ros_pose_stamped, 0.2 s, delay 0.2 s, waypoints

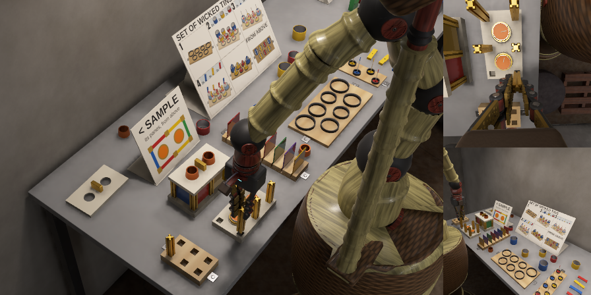R 269 218 122, 0 0 -100, -100 -9 0, 15. Base. Camera -300 985 1398, 44 -52 -74, -75 -66 2
pose: {position: {x: 0.2692, y: 0.2181, z: 0.1224}, orientation: {x: 0.740, y: -0.673, z: 0.001, w: 0.001}}
gripper: {position: 0.0149}
base: {forward: 0.0000, left: 0.0000, turn_left: 0.000}

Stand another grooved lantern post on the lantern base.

pose: {position: {x: 0.2681, y: 0.2187, z: 0.1155}, orientation: {x: 0.739, y: -0.674, z: 0.002, w: 0.008}}
gripper: {position: 0.0071}
base: {forward: -0.0001, left: 0.0005, turn_left: 0.000}
